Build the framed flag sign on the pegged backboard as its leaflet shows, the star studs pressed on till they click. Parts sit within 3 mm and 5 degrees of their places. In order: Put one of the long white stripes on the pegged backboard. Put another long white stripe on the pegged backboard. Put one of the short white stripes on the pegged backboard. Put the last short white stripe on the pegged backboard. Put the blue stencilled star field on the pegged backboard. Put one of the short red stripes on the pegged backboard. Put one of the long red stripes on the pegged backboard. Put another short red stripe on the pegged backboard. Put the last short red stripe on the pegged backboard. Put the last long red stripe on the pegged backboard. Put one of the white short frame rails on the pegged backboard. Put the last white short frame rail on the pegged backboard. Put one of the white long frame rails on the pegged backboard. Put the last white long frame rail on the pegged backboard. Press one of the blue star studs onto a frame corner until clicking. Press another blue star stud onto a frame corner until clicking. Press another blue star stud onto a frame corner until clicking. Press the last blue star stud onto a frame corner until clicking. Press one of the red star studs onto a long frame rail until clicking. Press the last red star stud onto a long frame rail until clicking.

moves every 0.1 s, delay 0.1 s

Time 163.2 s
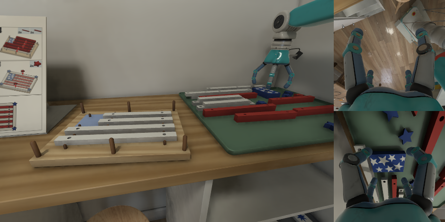C524 R604535397499600500442499418094t500446623i554500623m500553623r446500623e605473325 L410498237500600500579500561126t500573623i573500623m500427623r427500623e370466182 E462524

hold
hold
R495502501501499500500
R491506501
R492512500
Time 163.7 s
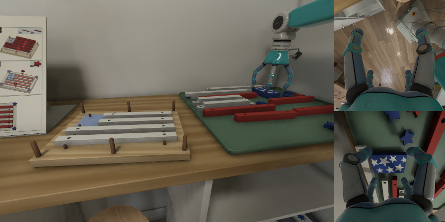C524 R603536397500600501443500418094t500446623i554500623m500553623r446500623e604473325 L410498237500600500579500561126t500573623i573500623m500427623r427500623e370466182 E462524

R497514500
R499512500
R500507500
hold
R501500499
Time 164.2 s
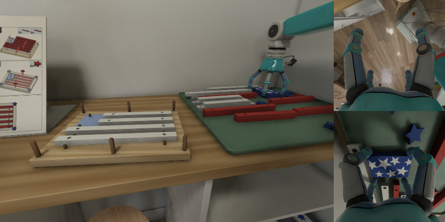C524 R601542398500600501443500418094t500446623i554500623m500553623r446500623e603477326 L410498237500600500579500561126t500573623i573500623m500427623r427500623e370466182 E462524

Rt500505500i496500500m500495500r504500500
Rt500513500i489500500m500488500r512500500
Rt500512500i489500500r512500500
Rt500505500i490500500m500490500r511500500
Rt500519496i470500493m500469493r531500493
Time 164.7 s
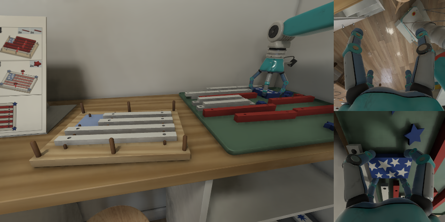C524 R601543398500600501443501418078t500454623i546500623m500545623r454500623e603477326 L410498237500600500579500561126t500573623i573500623m500427623r427500623e370466182 E462524

Rt500533490i452500481m500452481r549500481
Rt500537487i448500476m500449476r551500476
Rt500535488i450500478m500451477r550500478
Rt500532490i454500481m500454480r547500481
Rt500529492i457500484m500456483r544500484
Rt500528493i459500486m500459485r542500485
R500496500t500526494i461500488m500461487r539500487
R500488500t500525494
R499479499i462500488m500462487r538500488
R492470495
